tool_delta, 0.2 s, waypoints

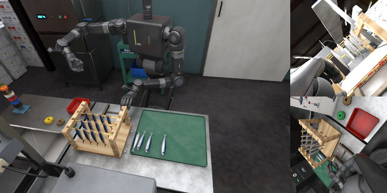R -451 565 925, 89 -5 -46, -14 92 -36, 16, tips 15 25 124, 15 69 126, 6 43 74, -10 40 66, -21 39 59. L -190 811 749, -20 64 -75, 33 76 56, 24, tips 15 -27 124, 21 -66 125, 4 -66 125, -13 -67 121, -27 -69 109. Base. Camera 876, -4 68 73, 100 7 0

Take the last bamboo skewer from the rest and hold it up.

R500500500500500500501t500500500i499500500m500500500r500500499l500500500 L500504501500500500499t500500500m500501500l500501500 B500500500
